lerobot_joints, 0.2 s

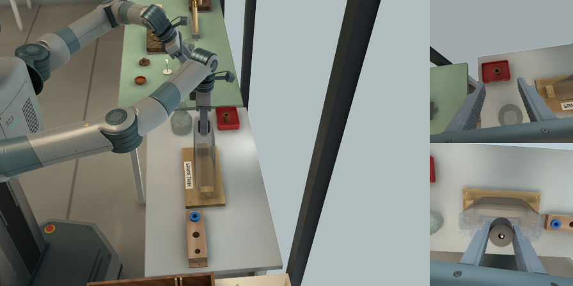R joints 97 -14 -84 48 -87 98 -124, 660 181 256, 0 0 -100, 13 -99 0, 39. L joints 77 73 -57 123 -111 93 57, 591 454 298, 53 12 -84, 22 -97 0, 61. Torso joints 662. Camera 824 -950 1272, -8 72 -69, 99 12 1
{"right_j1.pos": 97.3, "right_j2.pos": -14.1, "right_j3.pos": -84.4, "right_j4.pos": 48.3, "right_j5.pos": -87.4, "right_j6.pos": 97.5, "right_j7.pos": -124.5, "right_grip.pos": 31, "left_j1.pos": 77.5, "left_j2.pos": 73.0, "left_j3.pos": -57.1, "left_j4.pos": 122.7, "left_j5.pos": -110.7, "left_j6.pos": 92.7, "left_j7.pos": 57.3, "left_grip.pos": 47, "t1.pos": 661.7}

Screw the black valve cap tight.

{"right_j1.pos": 97.3, "right_j2.pos": -14.2, "right_j3.pos": -84.0, "right_j4.pos": 48.0, "right_j5.pos": -87.5, "right_j6.pos": 97.9, "right_j7.pos": -88.6, "right_grip.pos": 22, "left_j1.pos": 77.7, "left_j2.pos": 72.9, "left_j3.pos": -57.0, "left_j4.pos": 122.6, "left_j5.pos": -110.5, "left_j6.pos": 92.8, "left_j7.pos": 57.2, "left_grip.pos": 47, "t1.pos": 660.2}
